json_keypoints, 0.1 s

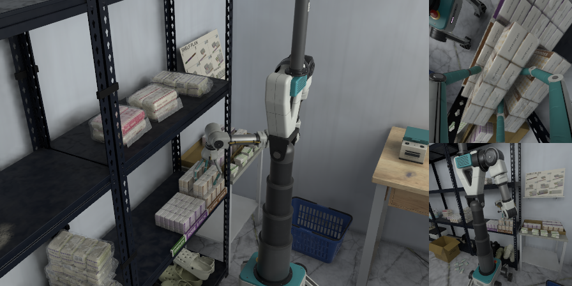R 436 -91 777, 18 0 -98, 98 -1 18, 82, tips 0 -54 199, 39 23 199, -37 22 199. Base. Camera -549 1662 2117, 41 -77 -49, -88 -47 0
{"arm": {"points": [414.3, -90.5, 894.9, 385.5, -90.2, 767.7, 485.9, -91.4, 785.9], "thumb": [0.0, -54.1, 199.4], "index": [39.1, 22.5, 199.4], "middle": [-37.2, 21.7, 199.1]}, "base": [0.0, 0.0, 0.000]}

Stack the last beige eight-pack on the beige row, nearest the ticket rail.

{"arm": {"points": [407.8, -89.5, 907.6, 386.8, -90.0, 778.9, 486.1, -91.0, 803.2], "thumb": [0.0, -54.8, 199.1], "index": [38.8, 22.4, 199.4], "middle": [-37.4, 21.7, 198.8]}, "base": [0.1, 0.0, 0.000]}
